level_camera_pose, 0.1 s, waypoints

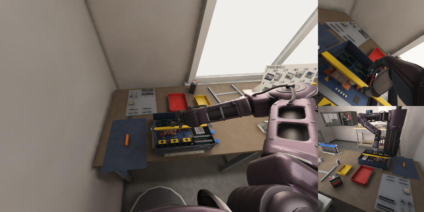R 112 523 346, 0 100 0, -10 0 100, 42, tips 13 12 104, 20 67 105, 5 67 105, -8 33 55, -17 33 50. Base. Head -12 48. Camera 657, 0 74 67, 100 0 0
R528631337500600500490500600042t500500500i500500500m500500500r500500500l500500500 B500500500 E500500

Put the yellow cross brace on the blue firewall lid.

R533638337500600500490500600042m500499500r500501500l500500501 B500499500 E501503
